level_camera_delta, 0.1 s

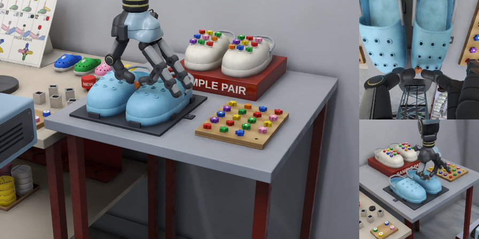R -94 448 1241, 1 100 0, 90 0 -43, 11, tips 0 -20 158, 30 117 163, 0 14 160, -30 117 163. Camera 1386, 1 40 92, 100 -1 0

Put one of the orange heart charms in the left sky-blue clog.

R500505500500500500489t500503498i500500500m500495498r500500500
